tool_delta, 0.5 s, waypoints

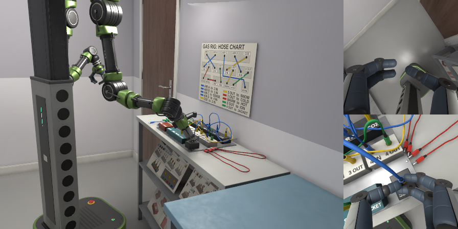R 122 439 1254, 55 83 9, 7 7 -100, 0, tips 0 -7 126, 12 14 131, -12 -4 126. L -540 276 1966, -16 94 30, 94 24 -23, 16, tips 0 17 130, 12 -16 131, -12 -16 130. Base. Camera 1334, 1 24 97, 100 -3 0

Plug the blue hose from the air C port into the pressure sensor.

R496497505500499500500t500517488i500480489m500491493 L500501500500500500501t500500500i500501500m500501500
